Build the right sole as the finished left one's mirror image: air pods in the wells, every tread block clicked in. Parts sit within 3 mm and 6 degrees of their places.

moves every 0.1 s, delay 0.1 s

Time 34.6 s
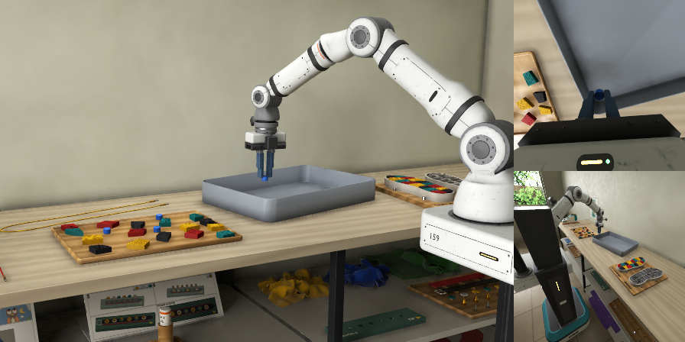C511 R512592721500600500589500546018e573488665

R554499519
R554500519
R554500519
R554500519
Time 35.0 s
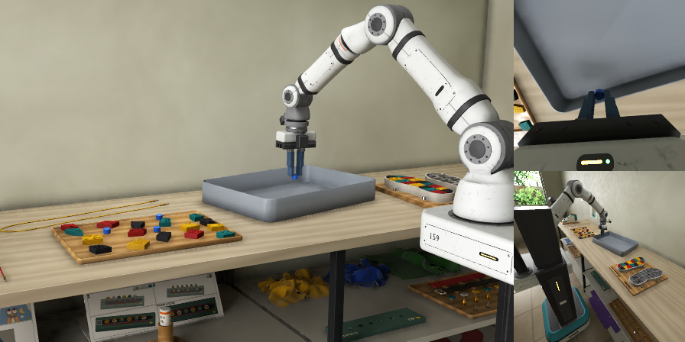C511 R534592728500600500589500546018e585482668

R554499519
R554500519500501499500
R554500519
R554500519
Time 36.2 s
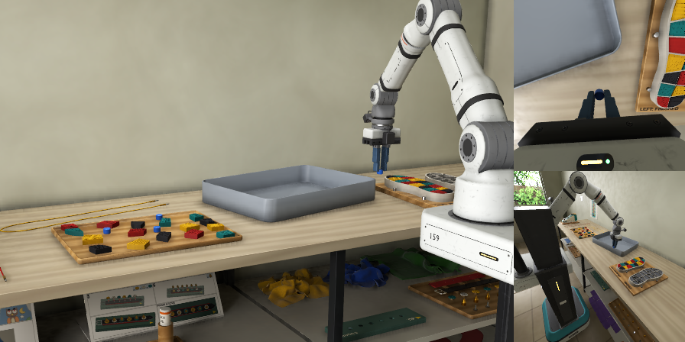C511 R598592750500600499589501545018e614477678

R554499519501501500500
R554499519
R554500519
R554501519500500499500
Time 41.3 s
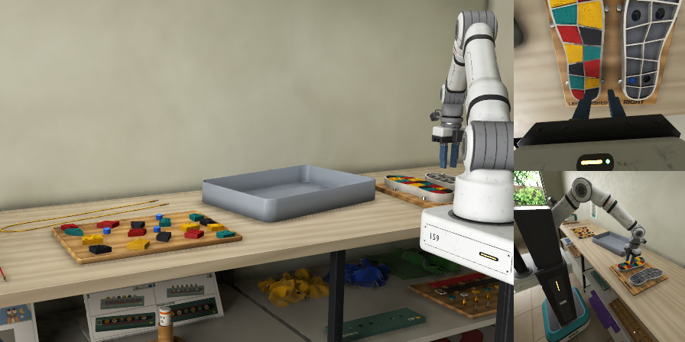C511 R653592766500600500590500544030e641486687

B535500500
B544500500
B546500500
B542500500
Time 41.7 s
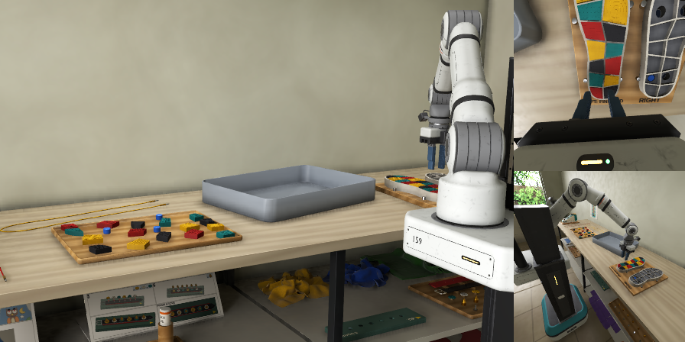C511 R638592757500600500590500544030e626486678

B533500501
R501500500 B519500501
hold
hold
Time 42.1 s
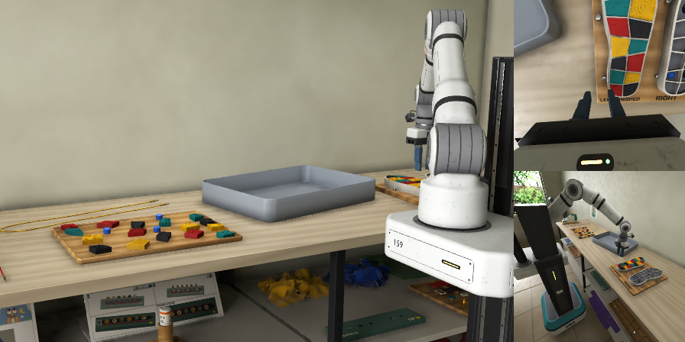C511 R630592753500600500590500545030e618486674

hold
hold
hold
hold
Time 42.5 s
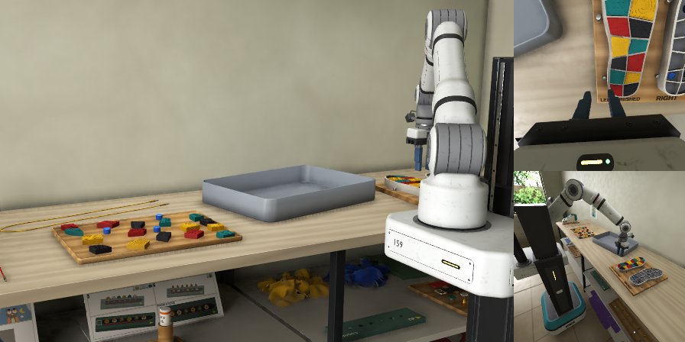C511 R630592753500600500590500544030e618486674

hold
R490500495 B500500500
R480500491
R467499485
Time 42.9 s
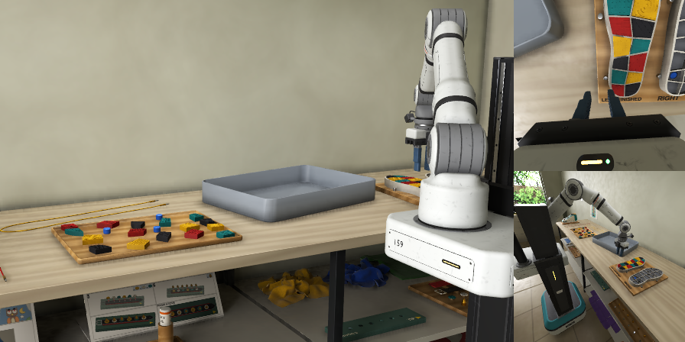C511 R628592752500600500590500544030e617485674

R458499482
R451500478
R448500476
R447499476
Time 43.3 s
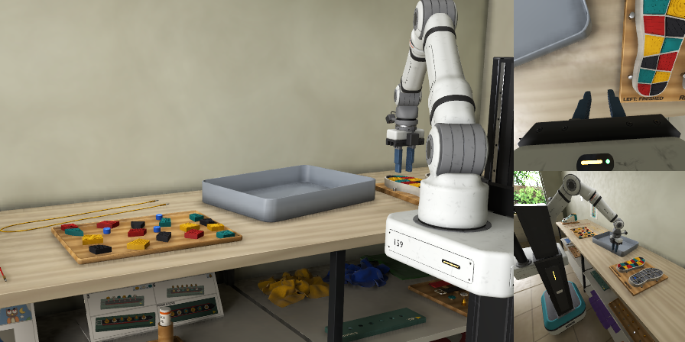C511 R610592744500600500590500544030e609480669

R446500476
R446500476
R446500476
R447499476
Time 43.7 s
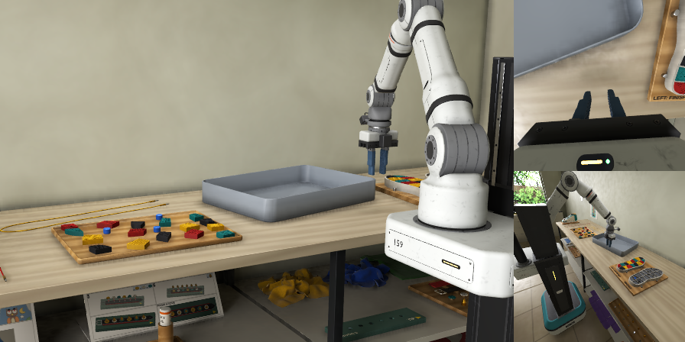C511 R585592734501600500590499544030e596474662

R446500476
R446500476
R446500476500499501500
R447500475
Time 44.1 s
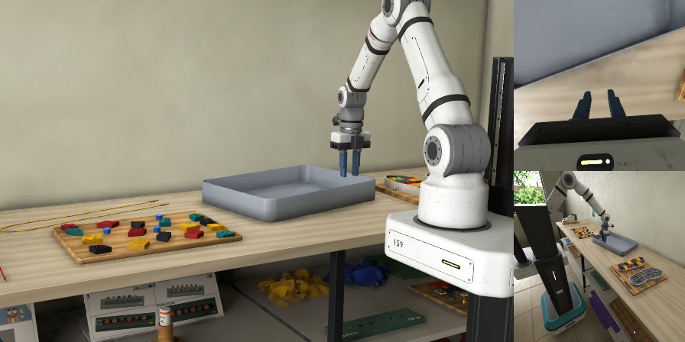C511 R566592725501600500590499545030e588472658

R447500476
R446499476
R446500476
R447500476
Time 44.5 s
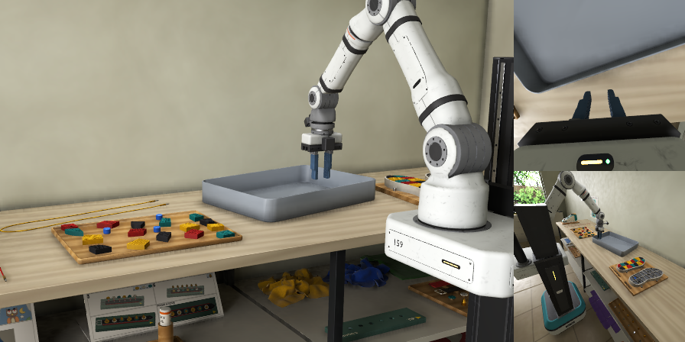C511 R544592716500600500589499545030e578472654

R447500476
R447500476
R446500476
R446500476
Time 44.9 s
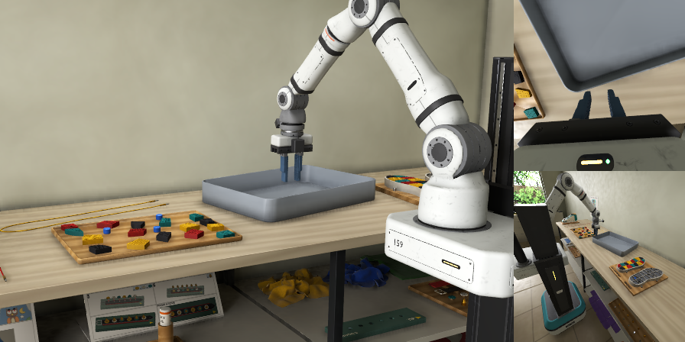C511 R519592705500600501589499545030e565475648

R446500475
R447500476499499501500
R447499476
R447499476
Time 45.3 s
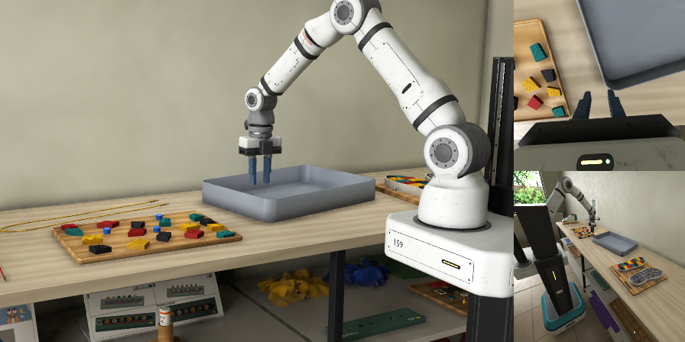C511 R500592696500600500589500546030e556478646

R446500475
R446500476
R446500476
R447500476
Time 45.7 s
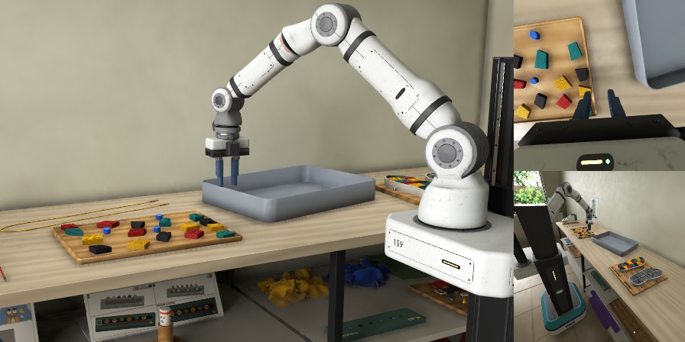C511 R477592687500600500589500546030e545485642

R447500476
R447502476
R447505476
R448511477
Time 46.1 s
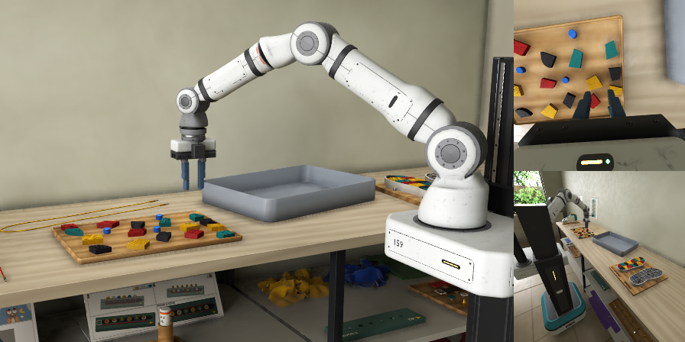C511 R455593677500600500589500546030e533496638

R452517478
R463524483500499500500
R474527488
R486525494
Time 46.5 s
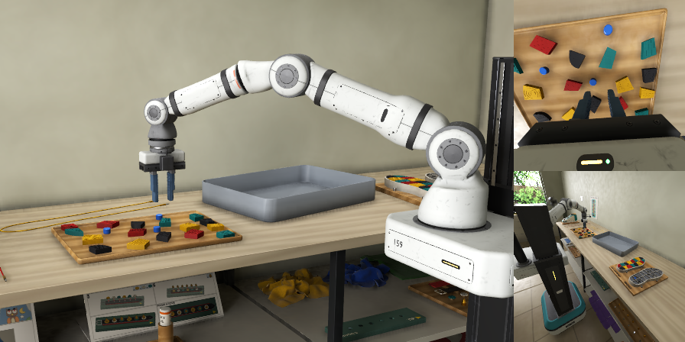C511 R438600669501600500589499546030e521514634

R493520498
R498513500
R499508500
R500503500
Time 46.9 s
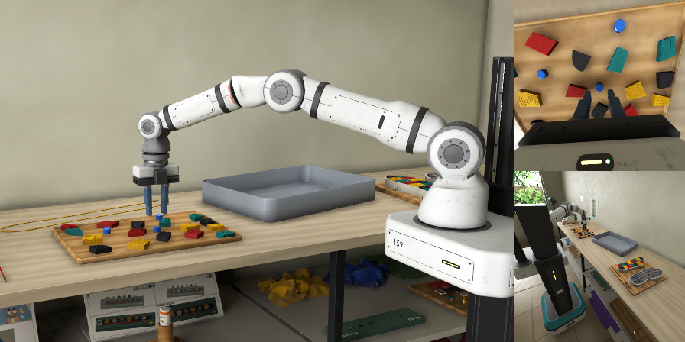C511 R435608668500600500589499547030e517523634

hold
hold
R500500500
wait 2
R500507500
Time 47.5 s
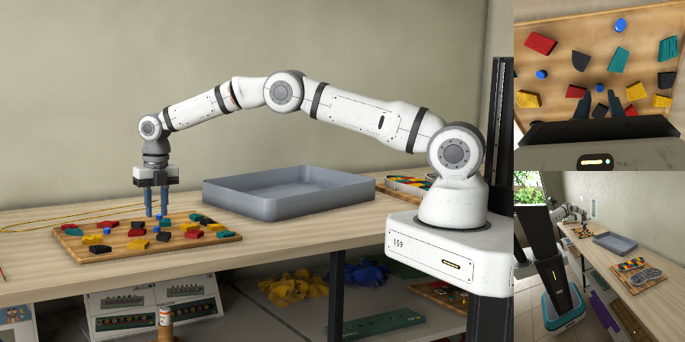C511 R435608668500600500589500547030e517523634

R501515500
R501519500
R500517500
R500512500
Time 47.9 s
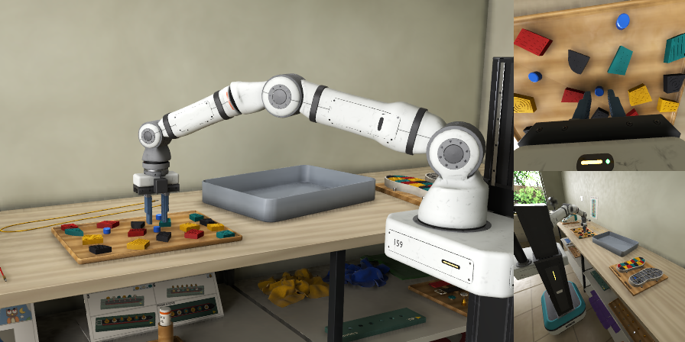C511 R435615668500600500589500547030e516526634

R500508500
hold
hold
hold
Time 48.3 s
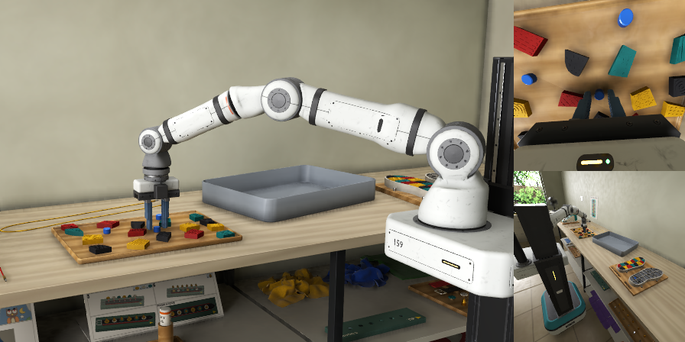C511 R435617668500600500589500547030e516528635

R500500500500500500484
hold
hold
hold
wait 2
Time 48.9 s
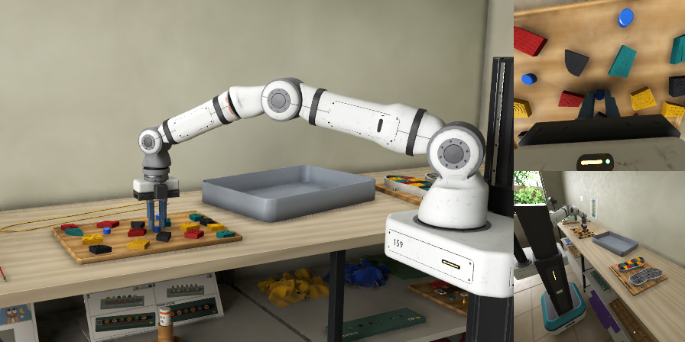C511 R435617668500600500589500547018e516528635

hold
R500499500500500500496
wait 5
R501489500
R503476501
R507461503
R514455506
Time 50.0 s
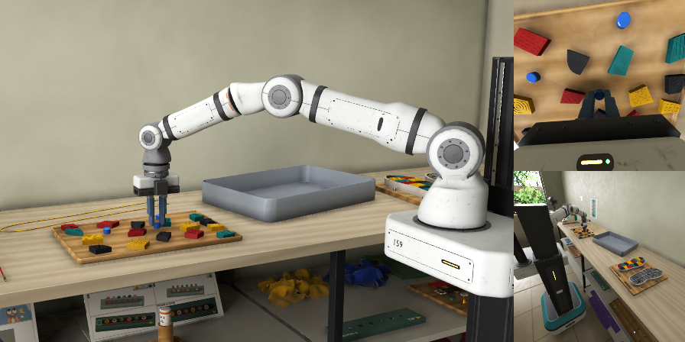C511 R435613668500600500589500547018e517524634

R524456510
R533464514
R540475518500501500500
R541486519
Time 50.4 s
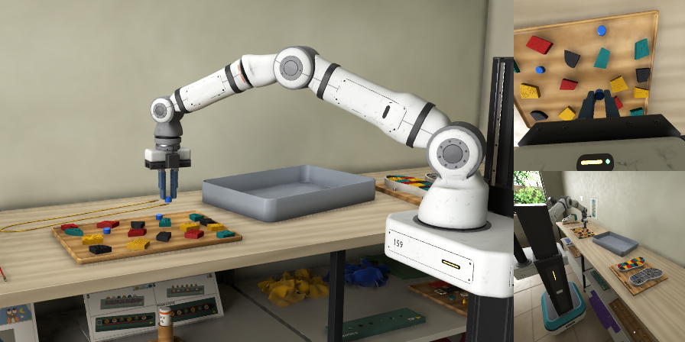C511 R444596672500600500589500547018e524507635

R529494513
hold
hold
hold
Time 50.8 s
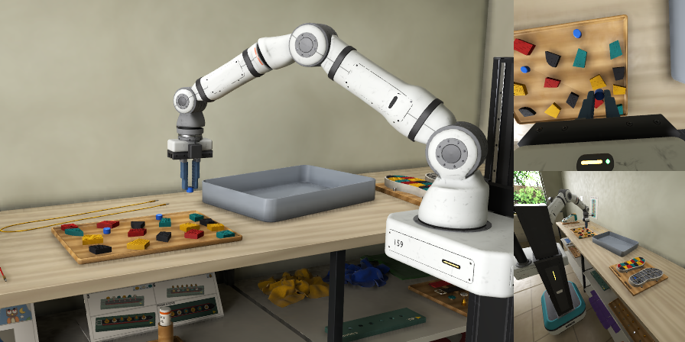C511 R456592677500600500589500546018e532497637

hold
B493500500
R500500500 B482500500
B470500499
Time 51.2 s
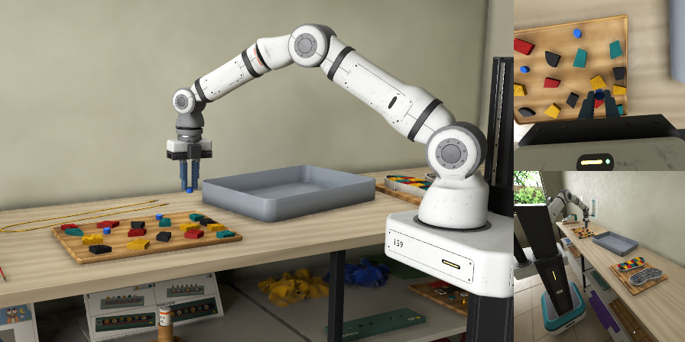C511 R456592677500600500589500546018e532497637

B460500499
B452500498
B449500498
B450500497
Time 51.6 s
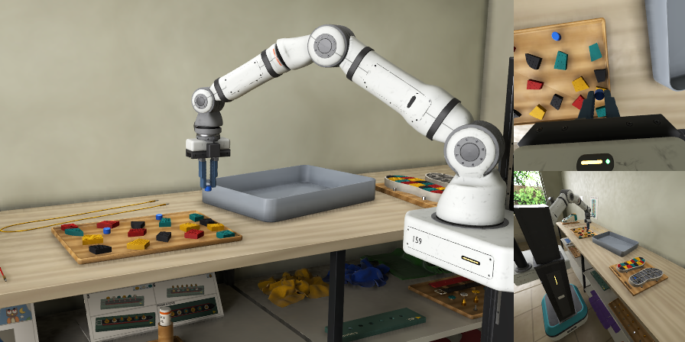C511 R470592685500600500589500546018e546497645

B454500497
B462500496
B474500496
B487500496
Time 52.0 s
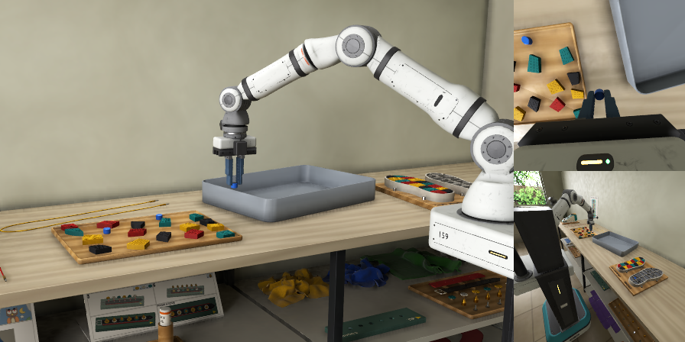C511 R487592695500600500589500546018e564497655

hold
hold
hold
hold
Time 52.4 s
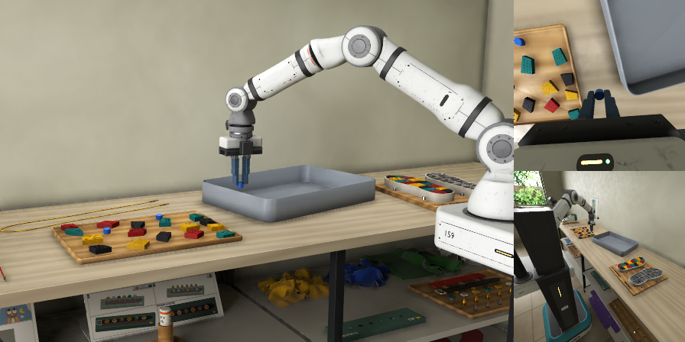C511 R489592696500600500589500546018e565497656

hold
R509500504 B500500500
R520500509
R533499515
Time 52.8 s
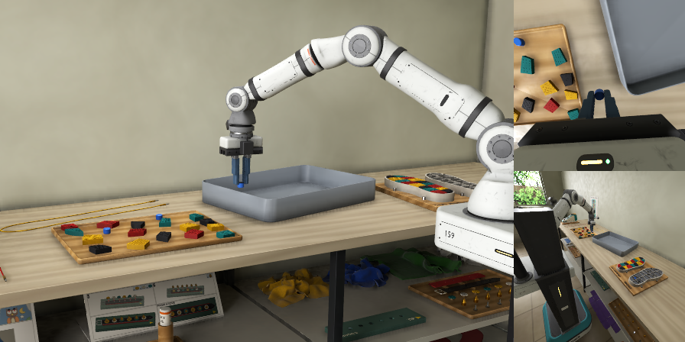C511 R490592696500600500589500546018e566496656

R541499519
R547500521
R551500523
R553500524
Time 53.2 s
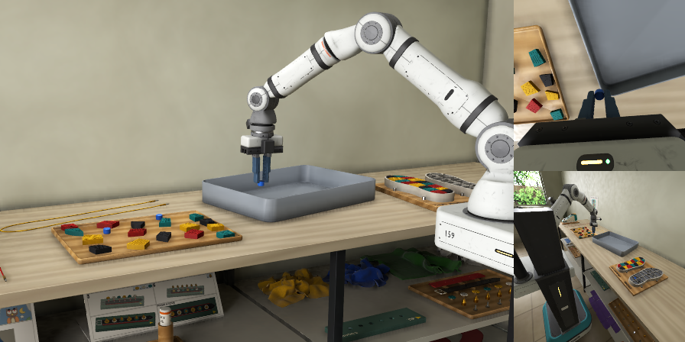C511 R508592704499600500589500546018e577485660

R553499524
R553499524
R552499523
R552500523
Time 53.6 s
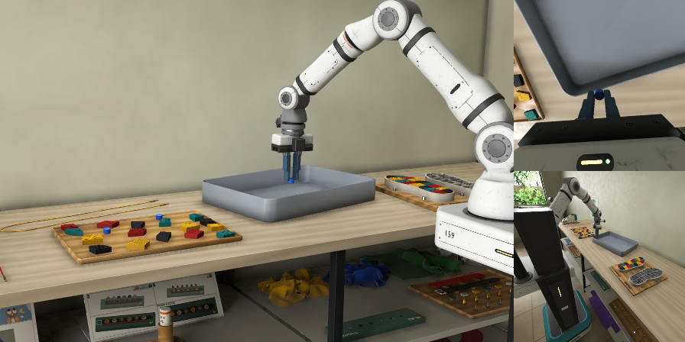C511 R530592714499600500589501546018e589478664

R552500523
R553500524
R553500524
R552500524501501499500
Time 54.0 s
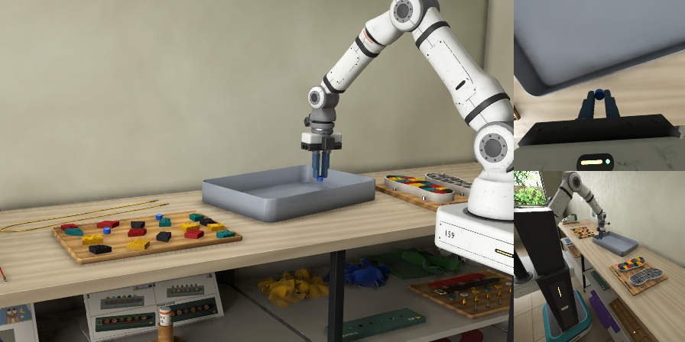C511 R549592722499600500589501546018e597475666

R552500523
R552499523
R553499524
R553500524
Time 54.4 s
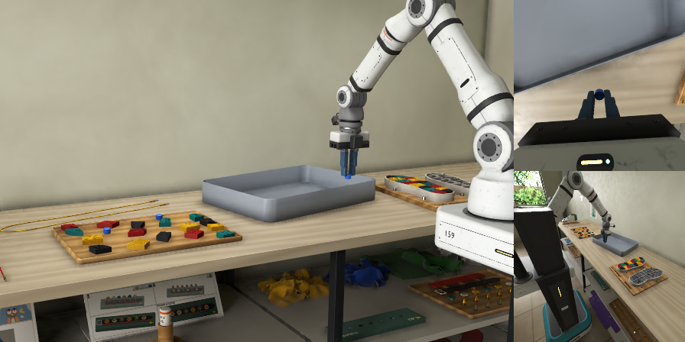C511 R574592732500600500589500545018e610472671

R552500524
R552500523
R552500523
R553500523
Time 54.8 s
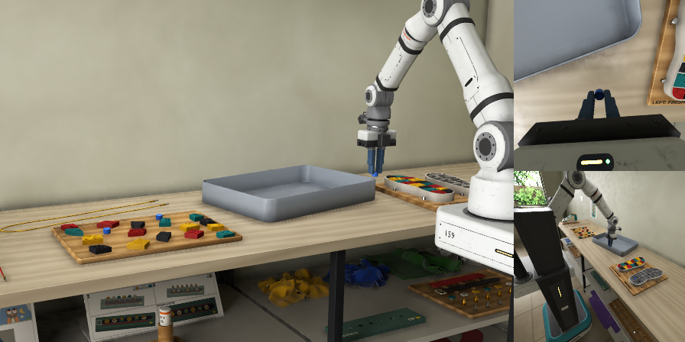C511 R593592741500600500589500545018e618472675

R553500524
R553500524
R552500523
R552499524
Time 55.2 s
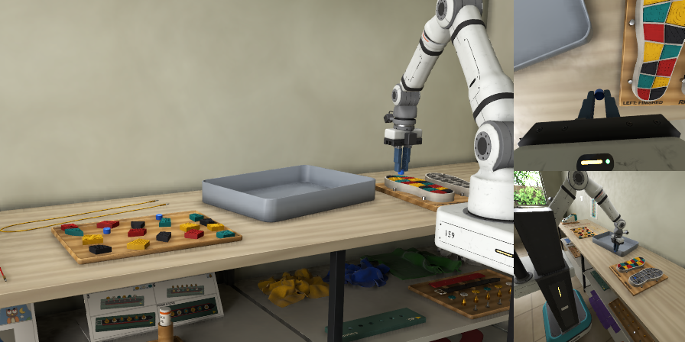C511 R615592750499600500589500545018e628473680

R552499523
R552500523
R552500524
R553500524500501499500
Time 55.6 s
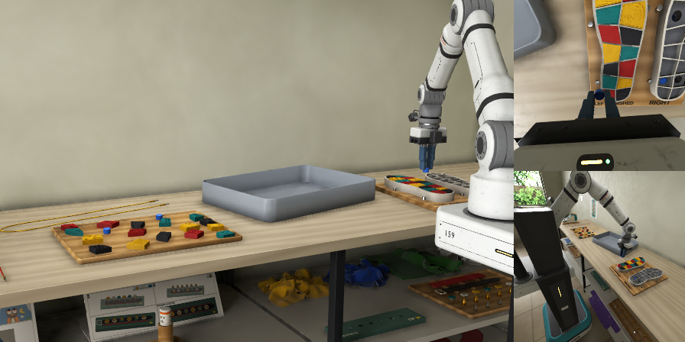C511 R639592760499600500589501545018e641478686

R553500524
R552501523
R552502523
R551507523
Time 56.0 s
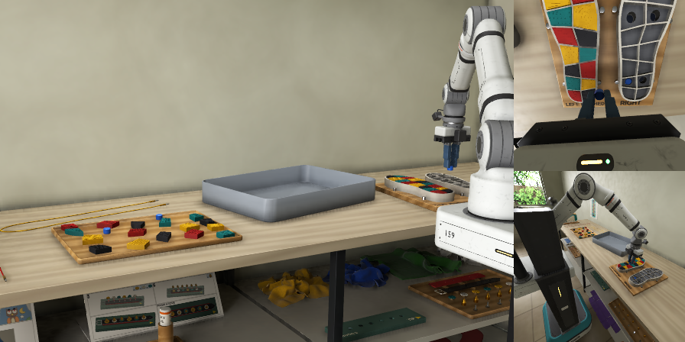C511 R661592770500600500590500544018e651485692

R549512522
R540519518
R529522513
R516522508
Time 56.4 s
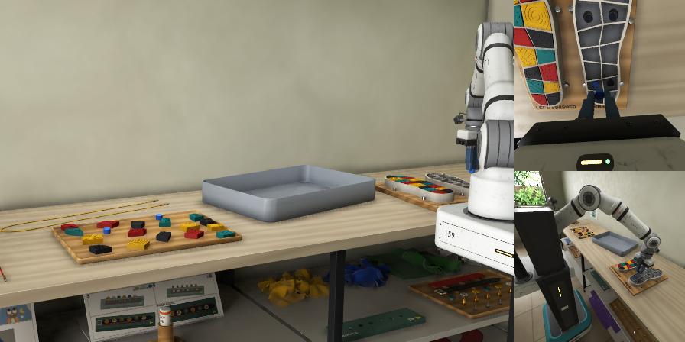C511 R678597777500600499590501544018e659494698

R508518504
R503512501
R501508500
hold
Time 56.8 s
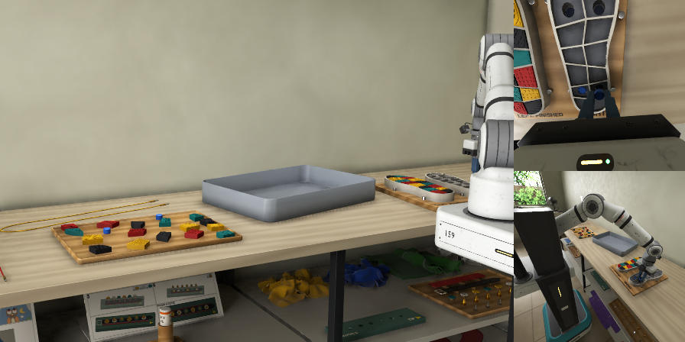C511 R683605779500600500590500544018e662500701

hold
hold
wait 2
R500502499
R500505499
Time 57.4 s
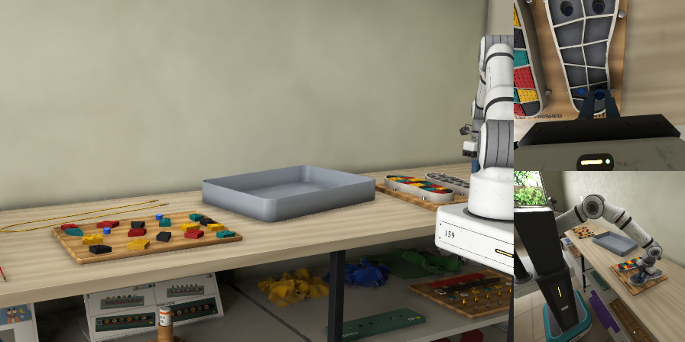C511 R683606779500600500590500544018e662500701

R500507499
R499507500
R499507500
R500505500
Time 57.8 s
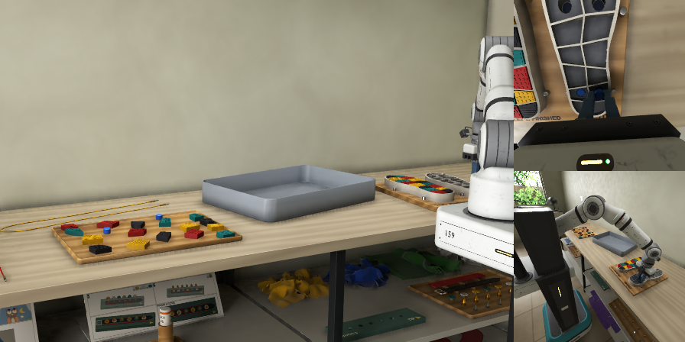C511 R683608779500600500590500544018e662501702

R500503500
hold
hold
R500500500
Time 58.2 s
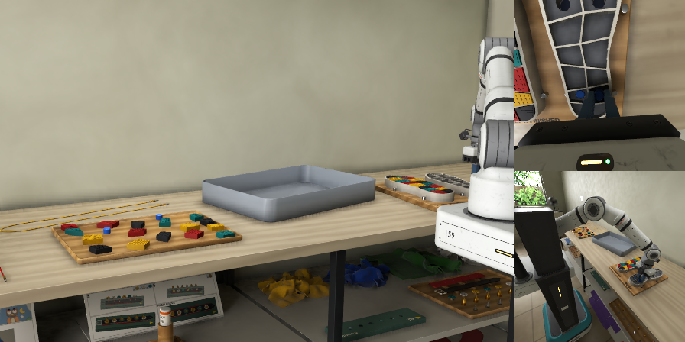C511 R682610779500600500590500544018e662502702

hold
hold
R500500500500500500510
R500500500500500500507
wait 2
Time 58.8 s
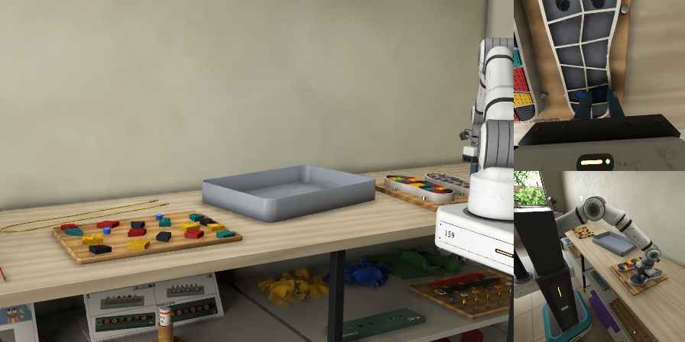C511 R683610779500600500590500544028e662502702

hold
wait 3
R499490499500500500505
R496480499
R489469497
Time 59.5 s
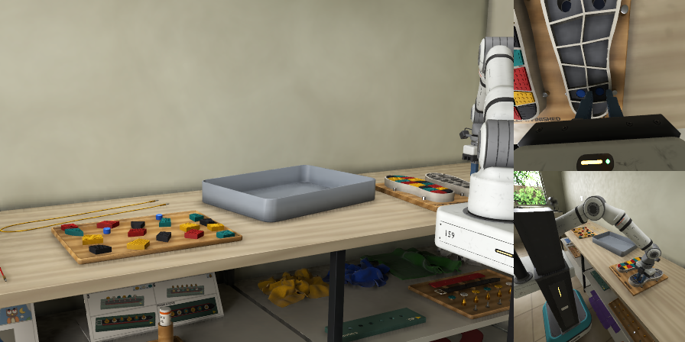C511 R682607779500600500590500544025e662502702

R481466495
R472470493
R465478490
R459487489
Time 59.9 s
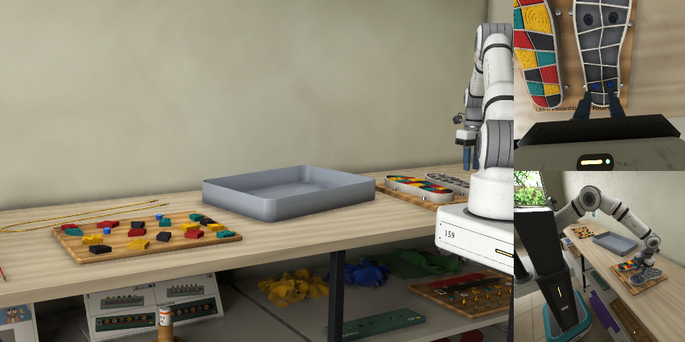C511 R674595777500600500590500544030e657493697

R460492490
R474497493
hold
hold
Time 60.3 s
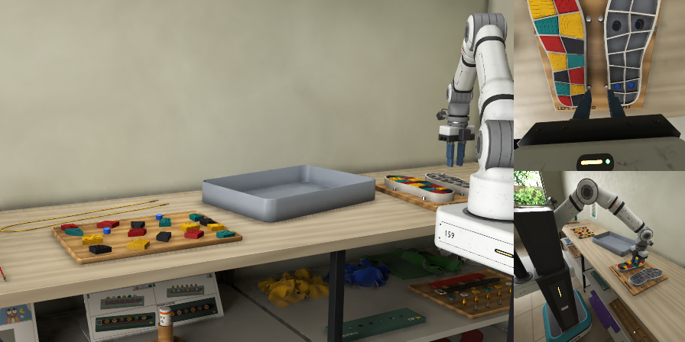C511 R661592774500600500590500544030e650487694

hold
hold
B505500500
B515500500
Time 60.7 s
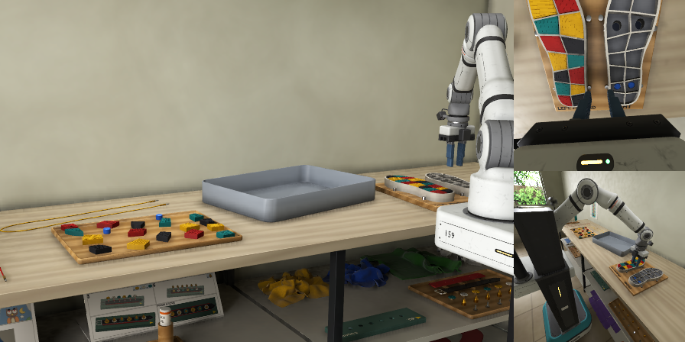C511 R661592774500600500590500544030e650487694

B526500500
B535500500
B544500500
B551500499
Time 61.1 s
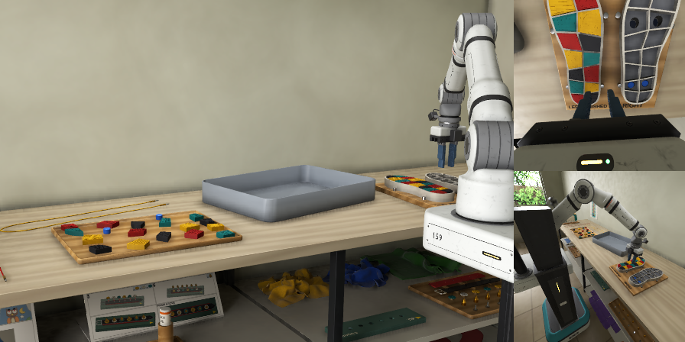C511 R648592767500600500590500544030e637487687

B557500499
B561500499
B563500499
B562500499
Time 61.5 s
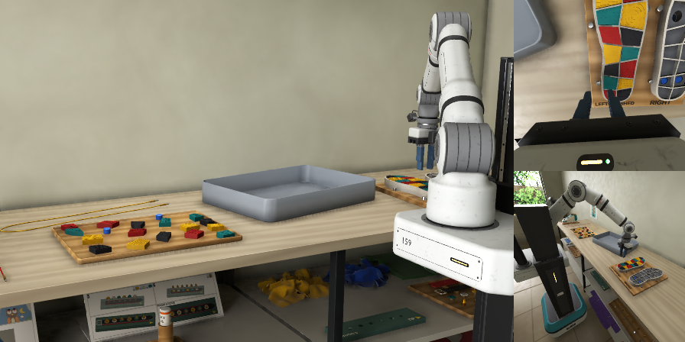C511 R630592757500600500590500544030e622487678

B558500498
B553500498
B547500498
B539500498
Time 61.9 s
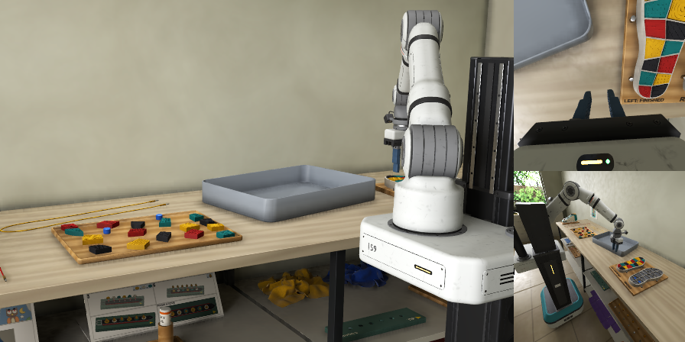C511 R610592745500600500590500544030e601487667

B529500498
B518500498
hold
hold
